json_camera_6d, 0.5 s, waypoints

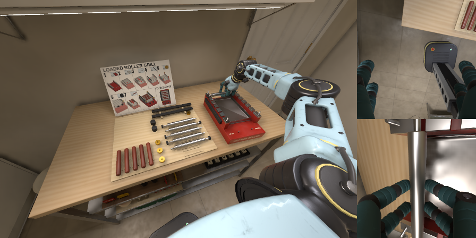R 298 -172 775, -12 33 94, 21 93 -31, 16, tips 19 -15 131, 19 18 131, -19 18 131, -19 -15 131. L -440 105 136, 0 70 72, 88 -34 33, 112, tips 19 66 131, 19 -66 131, -19 -66 131, -19 66 131. Base. Head -28 46. Camera 558, 0 -70 -72
{"right": {"position": [0.298, -0.172, 0.775], "rotation": [0.970, -0.163, 0.180, 0.212, 0.928, -0.305], "gripper": 0.016, "thumb": [0.019, -0.015, 0.131], "index": [0.019, 0.018, 0.131], "middle": [-0.019, 0.018, 0.131], "ring": [-0.019, -0.015, 0.131]}, "left": {"position": [-0.440, 0.105, 0.136], "rotation": [-0.475, -0.631, 0.613, 0.880, -0.341, 0.331], "gripper": 0.112, "thumb": [0.019, 0.066, 0.131], "index": [0.019, -0.066, 0.131], "middle": [-0.019, -0.066, 0.131], "ring": [-0.019, 0.066, 0.131]}, "base": [0.000, 0.000, 0.000], "head": [-0.495, 0.799]}

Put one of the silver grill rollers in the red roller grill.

{"right": {"position": [0.299, -0.160, 0.787], "rotation": [0.973, -0.164, 0.162, 0.207, 0.931, -0.300], "gripper": 0.002, "thumb": [0.019, -0.012, 0.130], "index": [0.019, 0.013, 0.129], "middle": [-0.019, 0.013, 0.129], "ring": [-0.019, -0.010, 0.129]}, "left": {"position": [-0.440, 0.106, 0.135], "rotation": [-0.475, -0.632, 0.613, 0.880, -0.342, 0.330], "gripper": 0.112, "thumb": [0.019, 0.066, 0.131], "index": [0.019, -0.066, 0.131], "middle": [-0.019, -0.066, 0.131], "ring": [-0.019, 0.066, 0.131]}, "base": [0.000, 0.000, 0.000], "head": [-0.480, 0.799]}
